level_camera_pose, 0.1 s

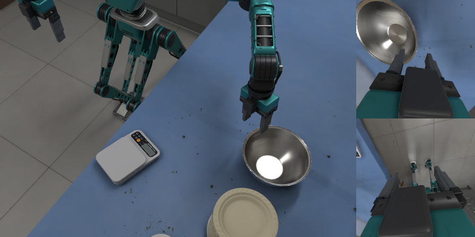R -395 641 772, 0 100 0, -85 0 52, 94. L 236 769 521, 9 99 -11, -62 14 77, 56. Camera 1657, 1 82 57, 100 -1 0
R401660443500600500415500552094 L559692380509599489438514577056

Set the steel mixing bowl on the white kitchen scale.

L559695380509599489438515577056
